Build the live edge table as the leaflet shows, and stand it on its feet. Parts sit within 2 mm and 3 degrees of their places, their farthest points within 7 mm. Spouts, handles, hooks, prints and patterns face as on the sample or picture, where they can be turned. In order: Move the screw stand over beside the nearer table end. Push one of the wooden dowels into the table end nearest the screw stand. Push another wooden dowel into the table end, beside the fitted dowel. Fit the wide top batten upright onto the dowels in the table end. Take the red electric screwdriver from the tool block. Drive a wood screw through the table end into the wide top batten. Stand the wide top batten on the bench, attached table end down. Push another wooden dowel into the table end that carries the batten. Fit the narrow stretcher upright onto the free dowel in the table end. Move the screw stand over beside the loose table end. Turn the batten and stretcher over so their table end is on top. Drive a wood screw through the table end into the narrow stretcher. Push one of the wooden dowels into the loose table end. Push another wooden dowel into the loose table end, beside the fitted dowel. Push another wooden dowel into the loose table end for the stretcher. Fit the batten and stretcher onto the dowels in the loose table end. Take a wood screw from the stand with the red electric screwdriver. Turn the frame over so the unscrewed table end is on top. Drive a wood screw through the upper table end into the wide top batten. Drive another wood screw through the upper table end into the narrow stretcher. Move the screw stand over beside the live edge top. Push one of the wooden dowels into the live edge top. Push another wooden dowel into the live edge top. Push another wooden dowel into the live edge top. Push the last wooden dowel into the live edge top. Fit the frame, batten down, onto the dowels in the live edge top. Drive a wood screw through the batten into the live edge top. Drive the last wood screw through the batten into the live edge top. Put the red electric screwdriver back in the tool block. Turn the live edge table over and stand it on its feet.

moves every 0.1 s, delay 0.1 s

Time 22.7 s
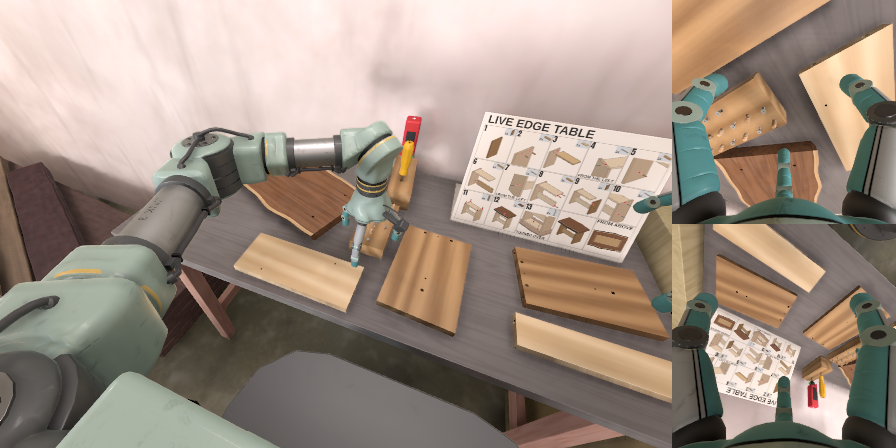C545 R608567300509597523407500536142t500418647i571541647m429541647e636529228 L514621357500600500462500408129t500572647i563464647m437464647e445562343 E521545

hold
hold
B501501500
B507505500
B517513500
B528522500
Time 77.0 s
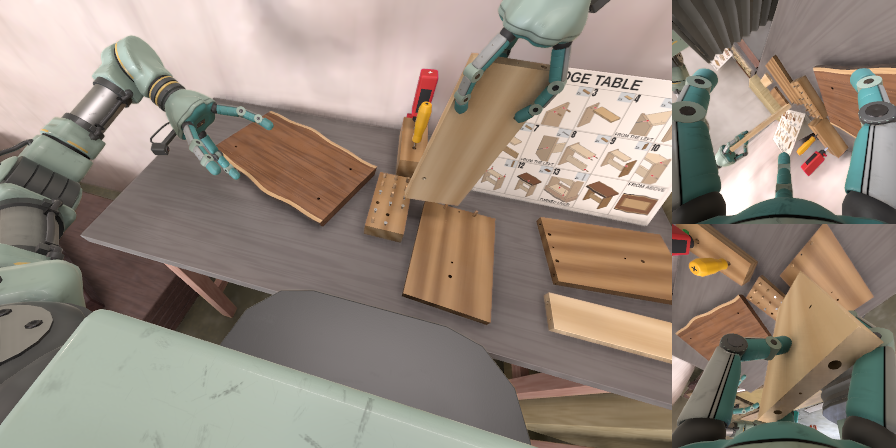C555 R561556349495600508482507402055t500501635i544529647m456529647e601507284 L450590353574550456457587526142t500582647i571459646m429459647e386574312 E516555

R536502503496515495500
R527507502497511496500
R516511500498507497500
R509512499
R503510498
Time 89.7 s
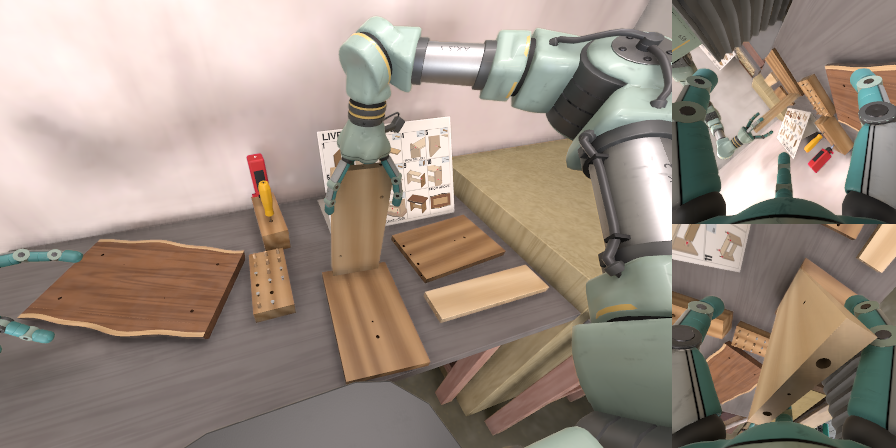C541 R509578363498600505520506402135t500425646i565537647m435538647e574521329 L394579297586550503450586498142t500582647i571459646m429459647e358575231 E483541

R502483497 L510443472e495484492
R502477498 L509449475e497488496
R501470499 L507462482
R501465499 L505474488
R501460499 L504486493
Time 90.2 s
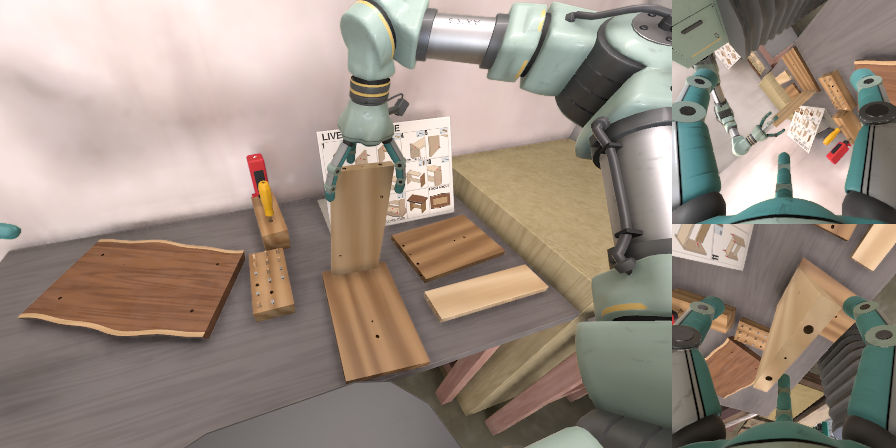C541 R509567362498600505520506402135t500425646i565537647m435538647e573515327 L396561289586551503449586498142t500582647i571459646m429459647e356569228 E483541

R502459499
R502462499
R502467499
R502476499
R502483499
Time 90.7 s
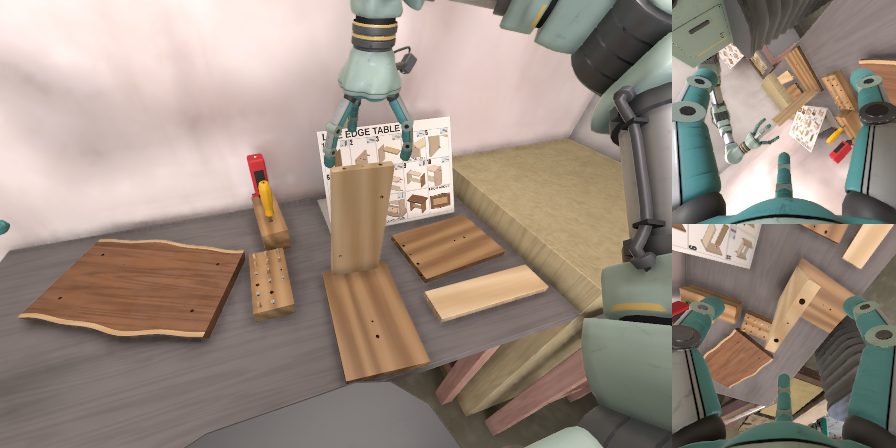C541 R509551362498600505520506402135t500425646i565537647m435538647e570506323 L396560288586550503450586498142t500582647i571459646m429459647e356569228 E483541

hold
hold
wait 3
R502496499 L501497499
R502491499e497493501 L501491499e500493502
R501483499e497485501 L502483499e500484502
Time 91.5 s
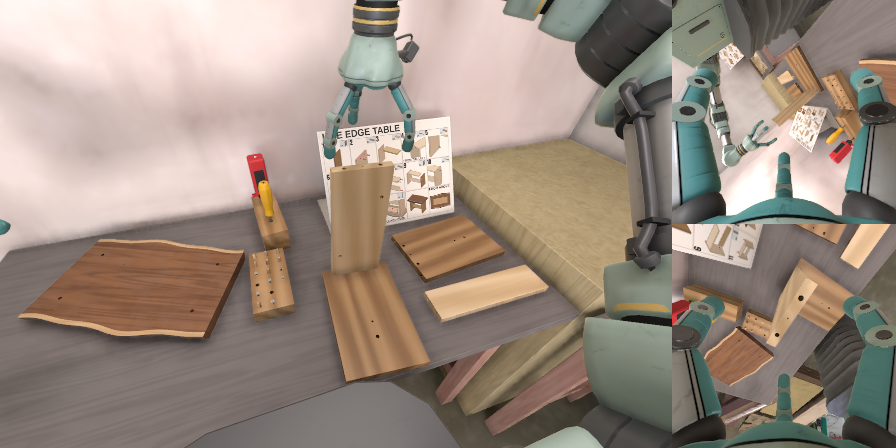C541 R510549362498600505520506402135t500425646i565537647m435538647e569504322 L396560288586550503450587498142t500582647i571459646m429459647e356568228 E483541

R501474499e496477501 L502474499e500477503
R502470499e496474501 L502470499e501474504
R502471499e496474501 L502470499e501474504
R502473499e497475501 L502472499e501474503
R502476499e497477502 L502475499e500476502
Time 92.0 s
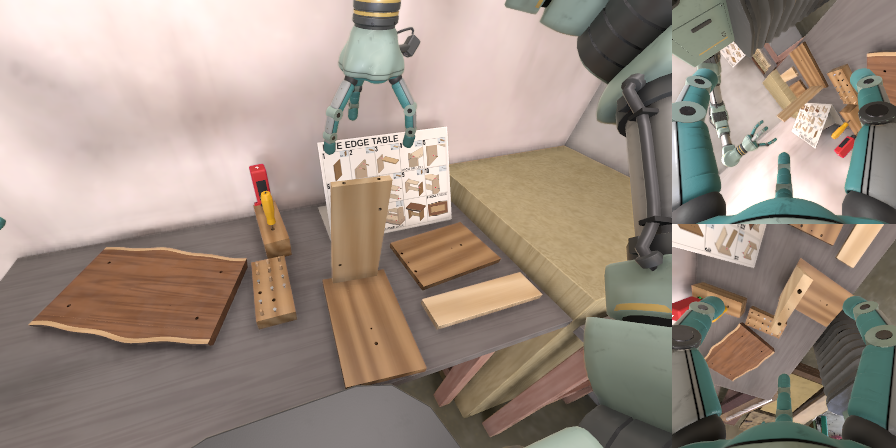C541 R509547362498600505520506402135t500425646i565537647m435538647e569502321 L396558288586550503450586498142t500582647i571459646m429459647e356567228 E483541

R502476499e497478502 L502475499e500477502
R502477499e497478502 L502476499e501478503
R501476499e497478502 L502476499e501477503
R501478499e498478503 L502478499e501478501
R502483498e499482504 L502483499e500480499
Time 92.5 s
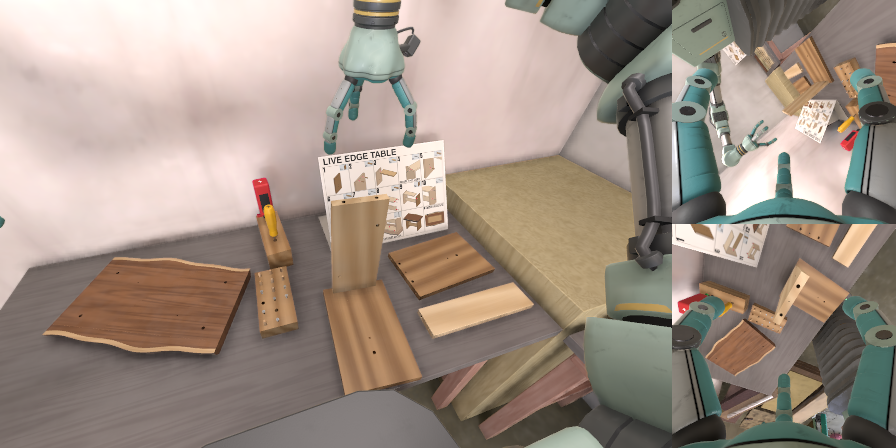C541 R509547362498600505520506402135t500425646i565537647m435538647e569502321 L396558288586550503450587498142t500582647i571459646m429459647e356567228 E483541

R502491499e499490503
R502497499 L502497499
hold
hold
hold
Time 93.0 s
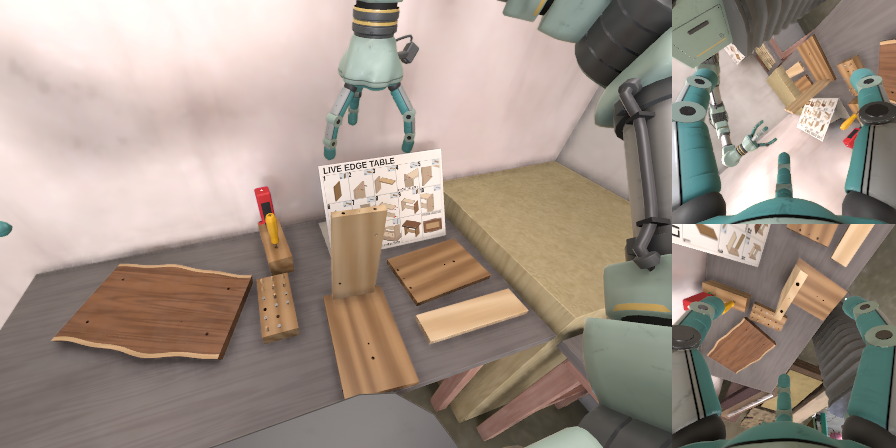C541 R509549362498600505520506402135t500425646i565537647m435538647e569505322 L396560288586550503450586498142t500582647i571459646m429459647e356569227 E483541

hold
B500500499
B499500493
B497499480
B494499466
